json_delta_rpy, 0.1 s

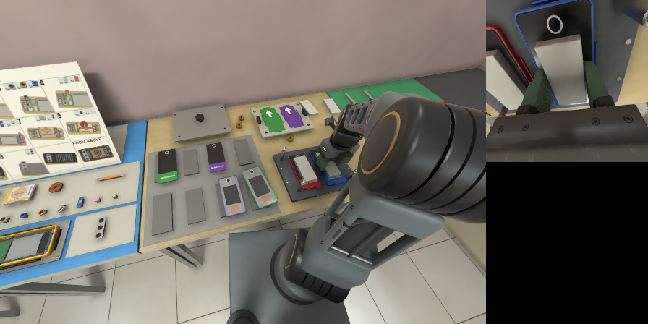R 357 -154 32, 0 0 -100, 17 -98 0, 45. Base. Head -4 54. Camera 13 161 548, 58 -4 -81, -7 -100 0

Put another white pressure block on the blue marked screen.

{"arm": {"grip": 0.57}}
